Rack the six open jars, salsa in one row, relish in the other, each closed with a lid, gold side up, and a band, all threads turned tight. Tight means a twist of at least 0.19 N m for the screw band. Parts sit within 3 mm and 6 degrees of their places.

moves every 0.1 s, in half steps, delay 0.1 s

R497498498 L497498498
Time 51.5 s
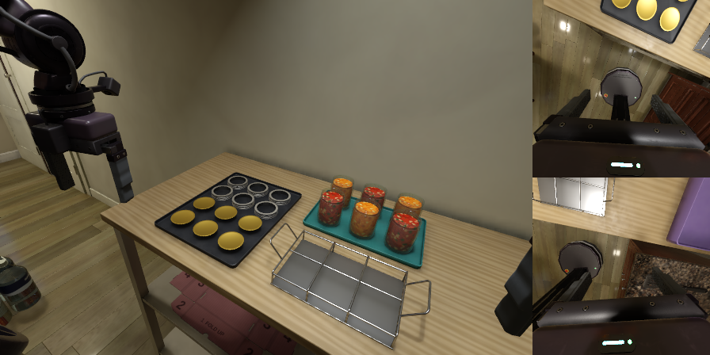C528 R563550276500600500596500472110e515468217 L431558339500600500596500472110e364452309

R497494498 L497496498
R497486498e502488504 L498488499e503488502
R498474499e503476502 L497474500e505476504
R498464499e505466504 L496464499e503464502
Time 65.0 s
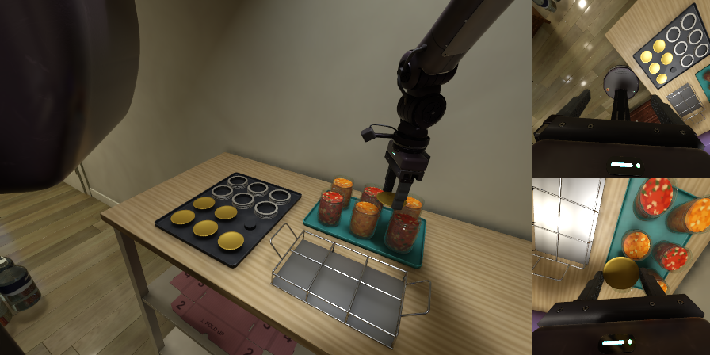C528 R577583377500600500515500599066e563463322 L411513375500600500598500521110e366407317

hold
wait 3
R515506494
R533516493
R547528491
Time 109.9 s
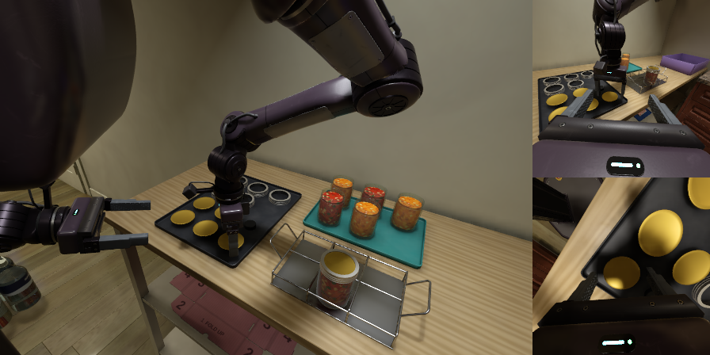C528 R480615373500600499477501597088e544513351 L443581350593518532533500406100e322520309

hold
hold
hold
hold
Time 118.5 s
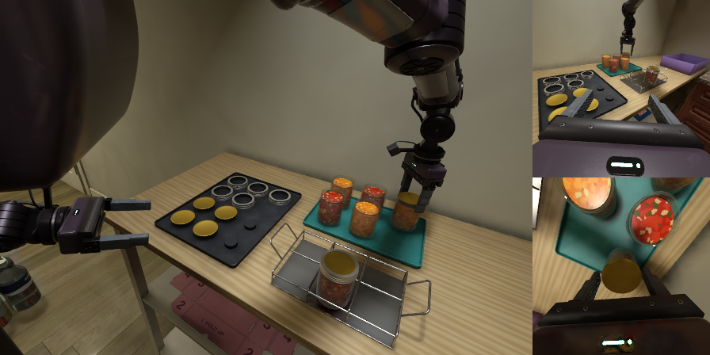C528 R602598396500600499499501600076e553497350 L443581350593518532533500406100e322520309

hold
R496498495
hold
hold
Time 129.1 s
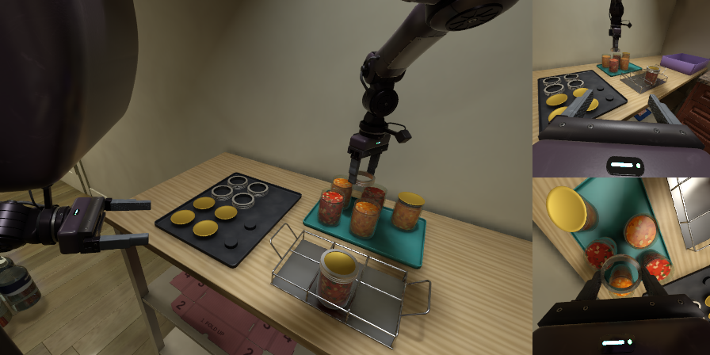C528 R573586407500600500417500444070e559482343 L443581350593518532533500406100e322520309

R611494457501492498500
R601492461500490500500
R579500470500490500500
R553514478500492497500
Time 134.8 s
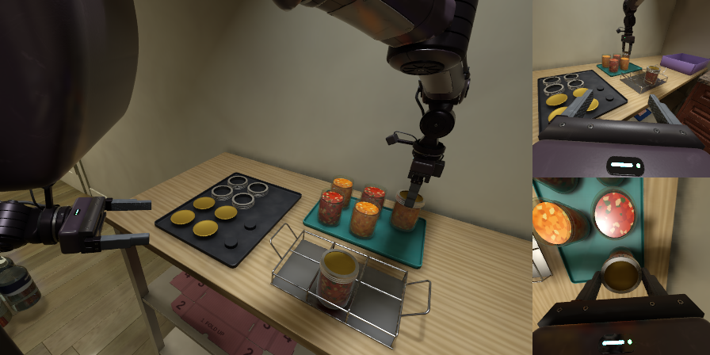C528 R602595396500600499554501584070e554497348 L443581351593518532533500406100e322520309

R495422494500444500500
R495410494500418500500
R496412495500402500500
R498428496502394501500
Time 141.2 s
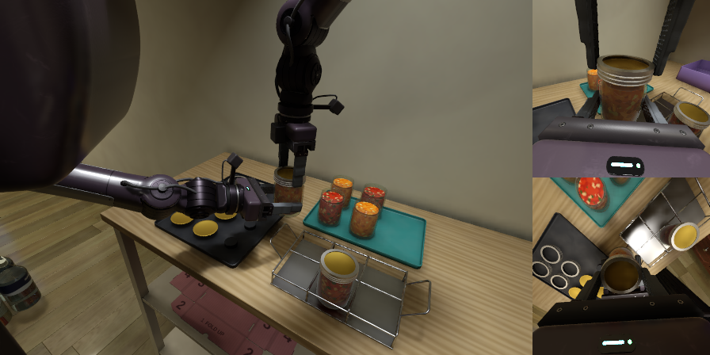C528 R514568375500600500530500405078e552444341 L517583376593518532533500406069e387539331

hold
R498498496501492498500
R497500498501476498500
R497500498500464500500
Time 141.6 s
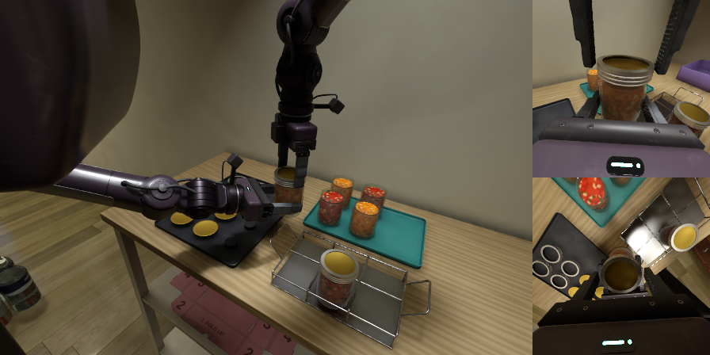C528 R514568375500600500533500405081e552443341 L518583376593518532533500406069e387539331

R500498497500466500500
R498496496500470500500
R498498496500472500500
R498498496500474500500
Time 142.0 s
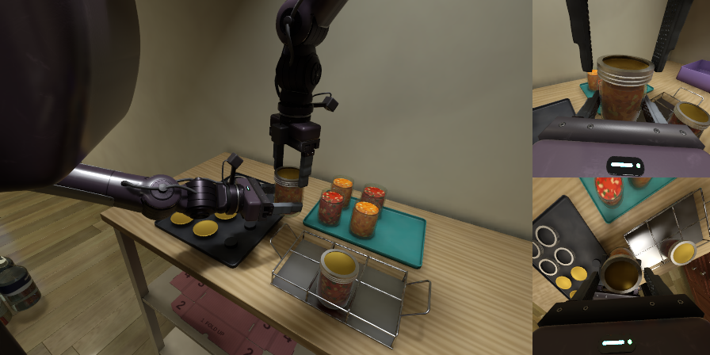C528 R514568375500600500555500417081e551442342 L518583376593518532533500406069e387539331

R498498499500474500500e491492508
R498498499500472500500e479478517
R500498497501474498500e436442544
R500498497501474498500e380414574
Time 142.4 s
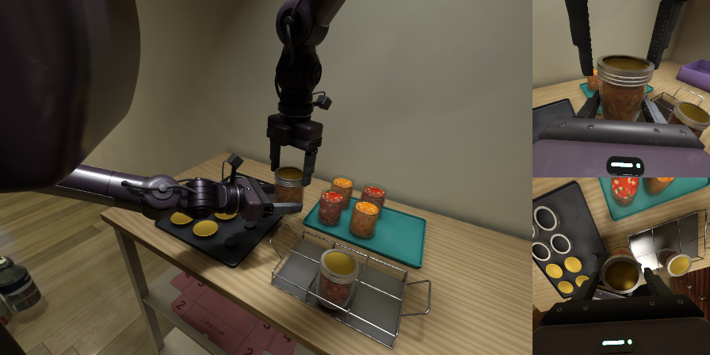C528 R514568375500600500572500430081e548439344 L518583376593518532533500406069e387539331

R495498496500474500500e366430576
R491496498499482502500e412466545
Re469492517
hold
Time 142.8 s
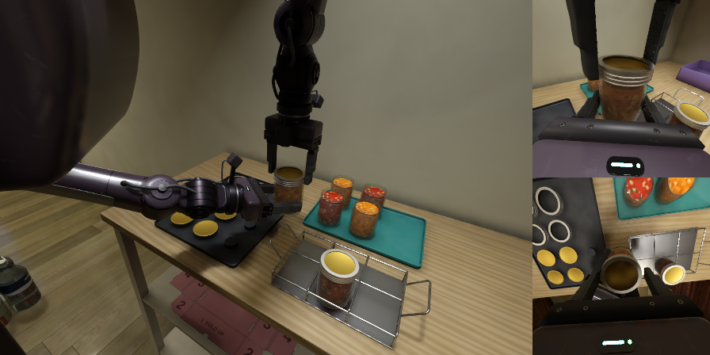C528 R513568375500600500583499444081e524425358 L517583377593518532533500406069e387539331

hold
hold
R497498498
hold
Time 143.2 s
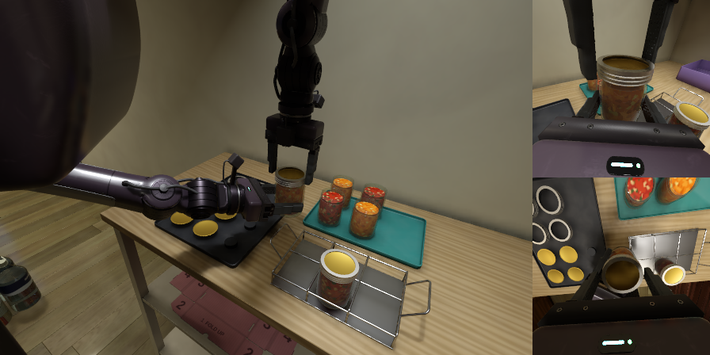C528 R514568375499600500583500444081e524425358 L518583376593518532533500406069e387539331

hold
hold
hold
hold
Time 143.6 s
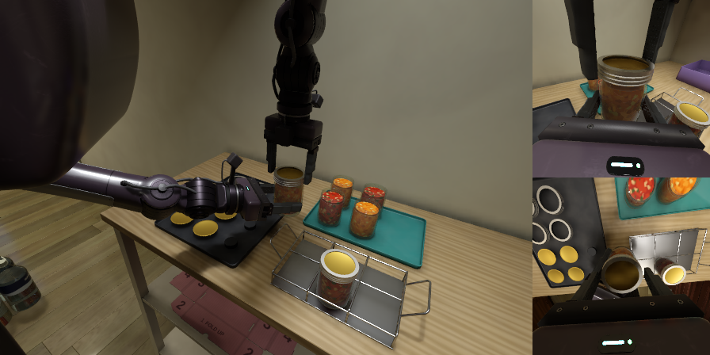C528 R514568375500600500583500444081e524425358 L517583376593518532533500406069e387539331

hold
hold
hold
R500498497501516498500e529510489
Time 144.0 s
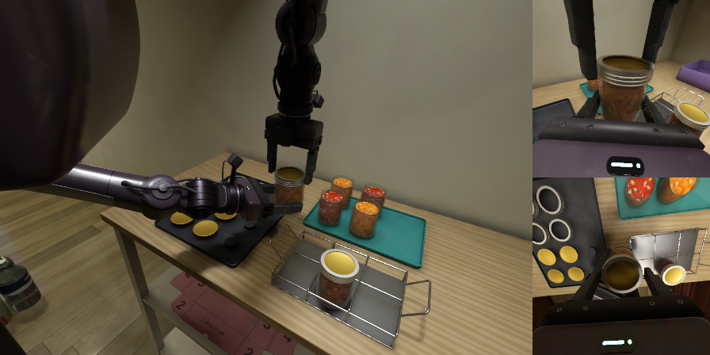C528 R514568375500600500583500444081e524425358 L518583376593518532533500406069e387539331

R501498496501538498500e562524472
R501498496500562500500e586540458
R500498497500580500500
R500498497500570500500e536526483
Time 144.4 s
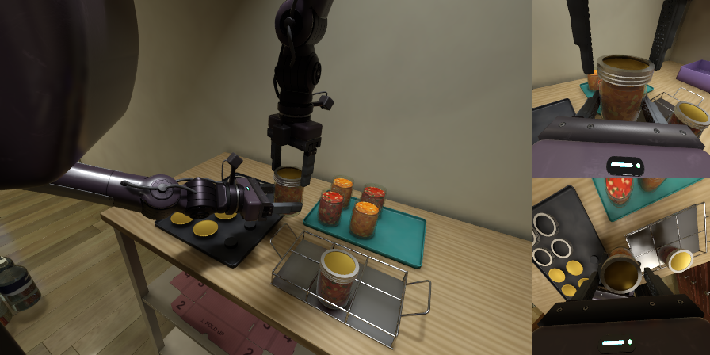C528 R514568375500600500558500418081e536430352 L518583376593518532533500406069e387538331

R497498498500546500500
R494498498500524500500
hold
hold
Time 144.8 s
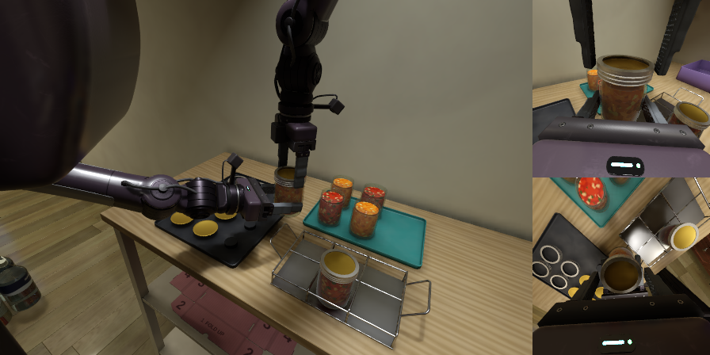C528 R514568375500600500530500405081e541433349 L517583376593518532533500406069e387538331

hold
hold
Re524520486
Re548542471
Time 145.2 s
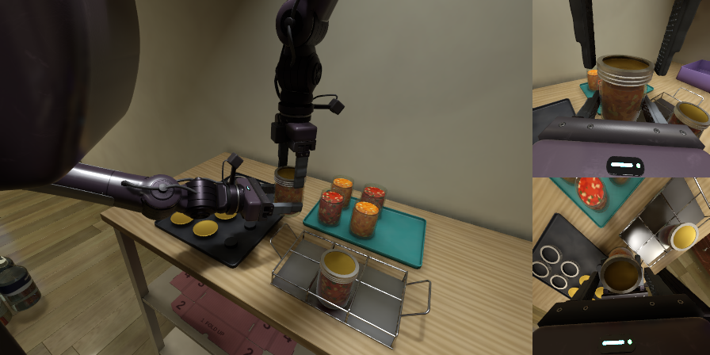C528 R514568375500600500531500405081e541433349 L518583376593518532533500406069e387538331

Re553552468
R500498497501500498500e549556470
Re543558470
Re538558471
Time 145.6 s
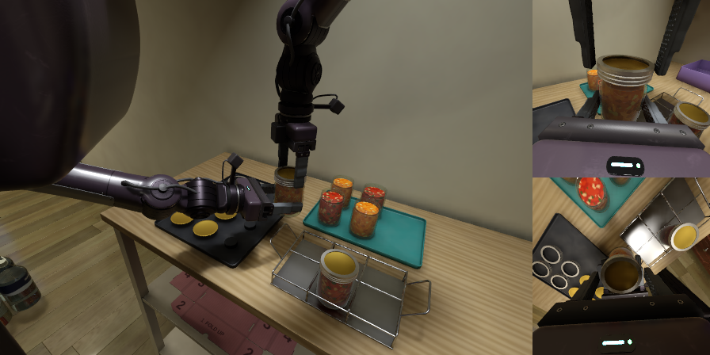C528 R514568375500600500530500405081e552443341 L518583376593518532533500406069e387538331

Re534558473
Re527554475
Re522550479
Re516546482
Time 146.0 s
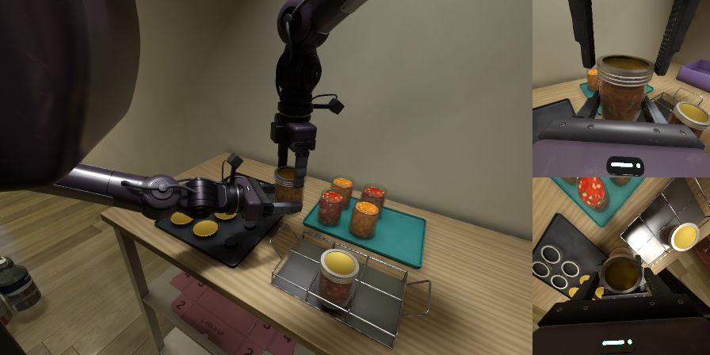C528 R514568375500600500531500405081e559455335 L518583376593518532533500406069e387539331

Re514540485
Re511534486
Re507530491
Re507528491
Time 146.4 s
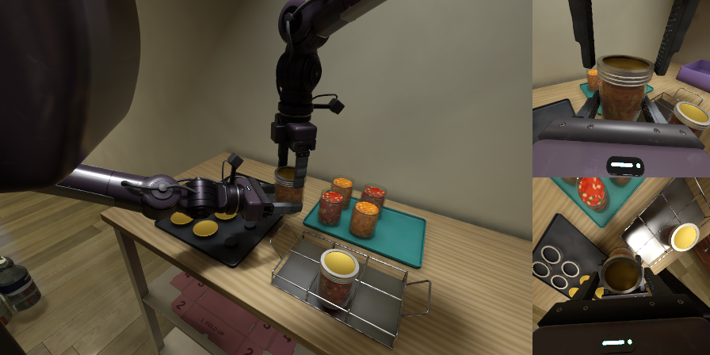C528 R514568375500600500531500405081e562463331 L518583376593518532533500406069e387539332

hold
Re504518495
hold
Re504516495
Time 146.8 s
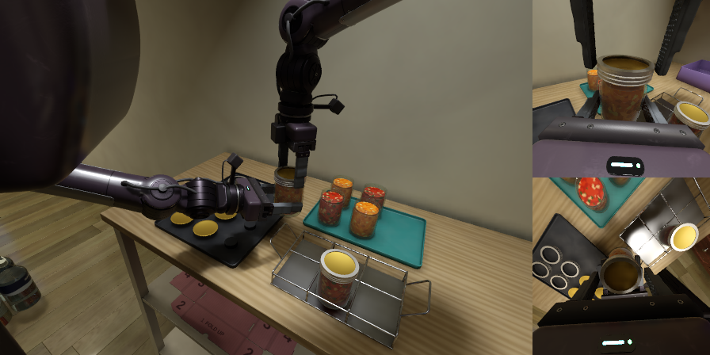C528 R514568375500600500530500405081e563468330 L518583376593518532533500406069e387539332

hold
hold
hold
hold
R498498496500500500483
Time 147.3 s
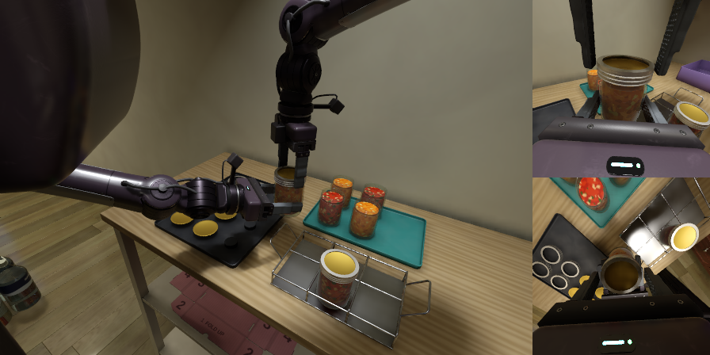C528 R514568375500600500530500405081e563470329 L518583376593518532533500406069e387539332

hold
hold
hold
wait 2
R497498498500510500492
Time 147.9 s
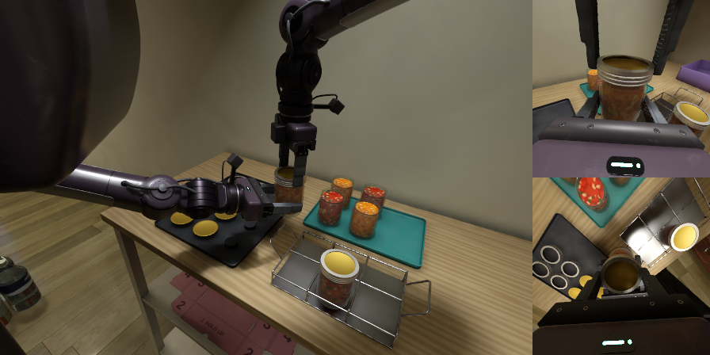C528 R514568375500600500530500405070e563469329 L518583376593518532533500406069e387539332

R497498498500538500500
R497498498500568500500
R498498496500590500500
R498500496500604500500
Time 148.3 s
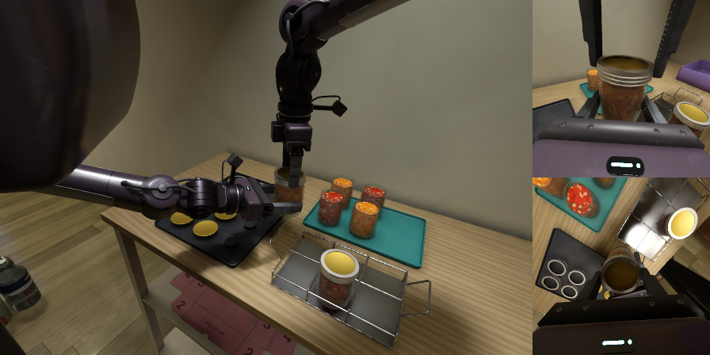C528 R514568375500600500503500400070e563470329 L518583376593518532533500406069e387539332

R498500496500608500500
R498498496500608500500
R498498496500608500500
R498498496500610500500
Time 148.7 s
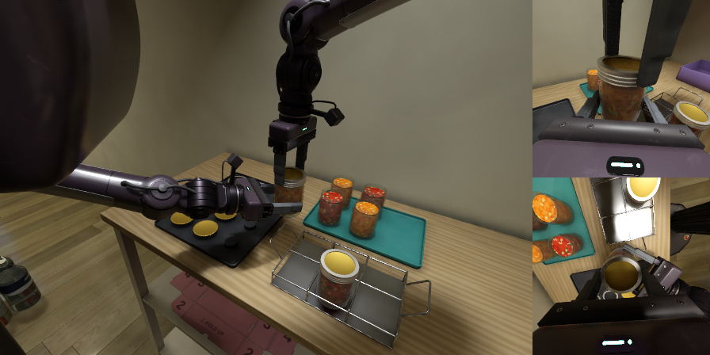C528 R514568375500600500429500429070e563469329 L518583376593518532533500406069e387539332

R498500496500610500500
R498500496498608499500
R498498496498608499500
R496498495500608500500
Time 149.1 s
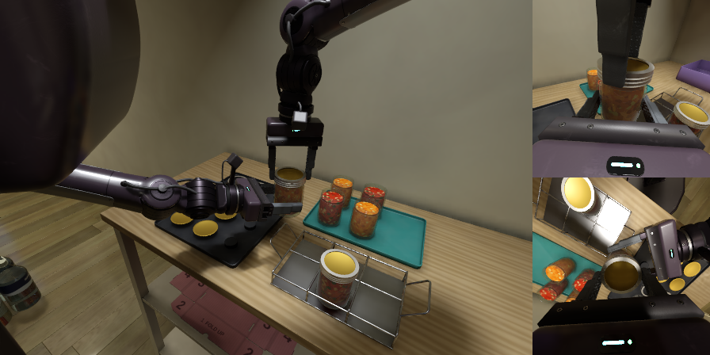C528 R514569375500600500400500505070e563470329 L517583376593518532533500406069e387539331

R496500495500610500500
R496500495500610500500
R497498498499608502500
R497498498499608502500
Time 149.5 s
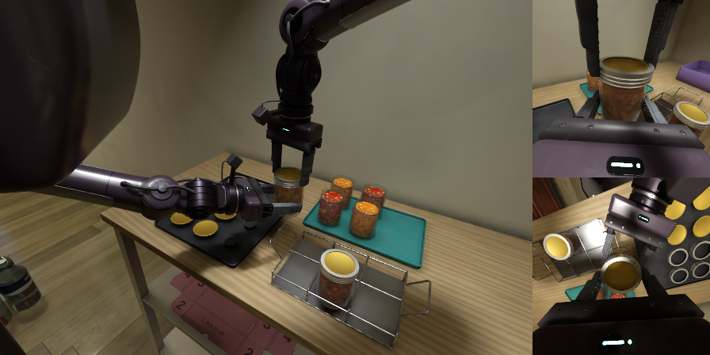C528 R514569375500600501437500578070e563469329 L517583376593518532533500406069e387539331

R497498498499610502500
R495500496500610500500
R495500496500608500500
R498498496499608502500
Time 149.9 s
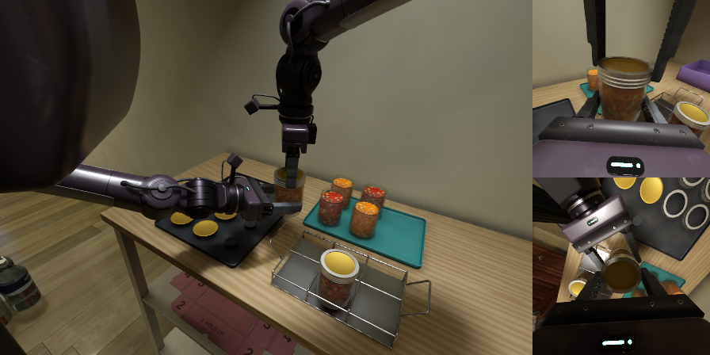C528 R514569375500600501515499599070e563470329 L517583376593518532533500406069e387539331

R498498496499608502500
R497498498500604500500
R497498498500592500500
R497498498499576502500
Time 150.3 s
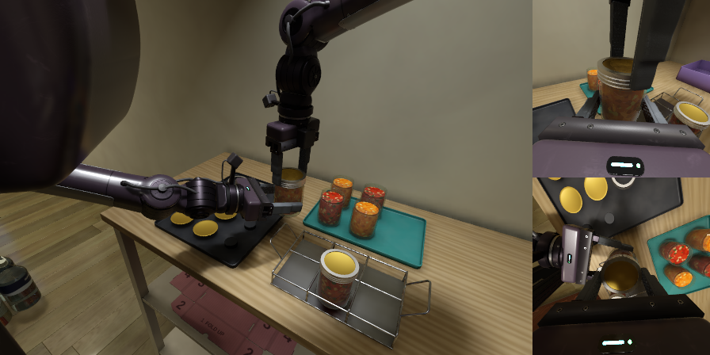C528 R514569375500600500583500556070e563470329 L517583376593518532533500406069e387539331

R497498498499562502500
R497498498500554500500e503510500
R497498498500550500500
R497498498500542500500
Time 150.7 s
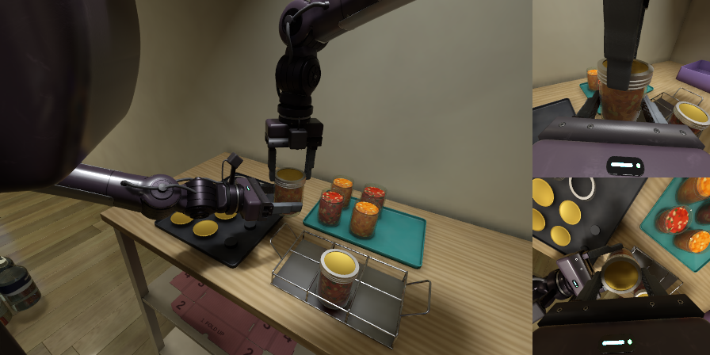C528 R514569375500600500600500509070e563471329 L517583376593518532533499406069e387539331

R498500496500522500500
hold
hold
L500496497500500500522
hold
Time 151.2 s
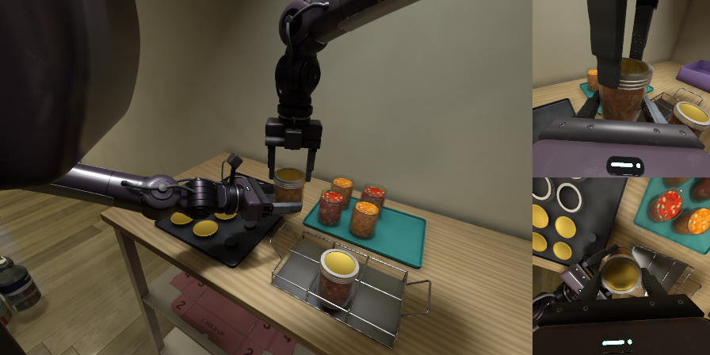C528 R514569375500600500599500490070e563471329 L517583376593518532533500406069e387538331

hold
hold
R498496499500502500500 L495502496502500501500
hold
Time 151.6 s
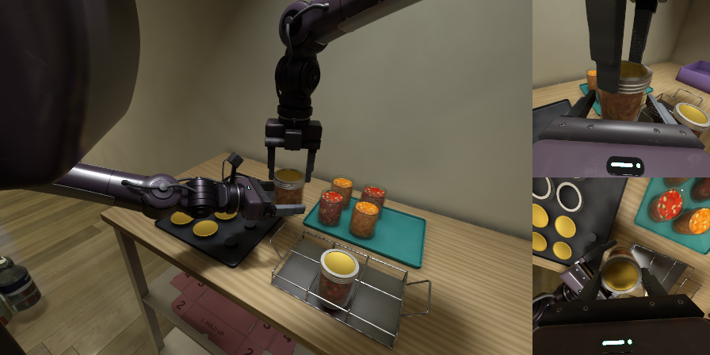C528 R514570375500600500599500490070e563471329 L518582376593518532533500406091e387538331

R506494499 L497500498
R525494507
R524496506
R471496485
